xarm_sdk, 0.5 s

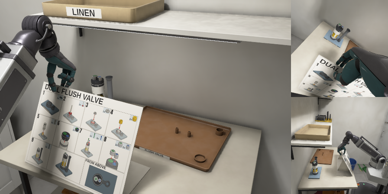R 460 228 258, -28 -7 -96, 93 22 -29, 23, tips 15 29 122, 23 67 122, 5 67 123, -8 29 70, -18 31 62. Base. Camera 119 -657 661, 57 69 -44, 76 -65 -1
arm.set_servo_cartesian([459.6, 228.0, 258.2, -163.0, 0.2, 103.3])
arm.set_gripper_position(211)
arm.move_thumb(14.6, 29.2, 121.9)
arm.move_index(23.0, 67.1, 122.5)
arm.move_middle(4.9, 67.5, 122.8)
arm.move_ring(-8.1, 29.3, 69.9)
arm.move_little(-18.0, 31.4, 61.6)
base.move(0.0, 0.0, 0.0)

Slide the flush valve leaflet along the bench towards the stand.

arm.set_servo_cartesian([459.6, 228.0, 258.1, -163.0, 0.2, 103.3])
arm.set_gripper_position(361)
arm.move_thumb(14.6, 20.2, 121.9)
arm.move_index(23.6, 74.7, 122.6)
arm.move_middle(5.8, 74.9, 122.8)
arm.move_ring(-8.4, 31.1, 78.0)
arm.move_little(-18.0, 32.5, 70.2)
base.move(-0.1, 0.1, 0.0)
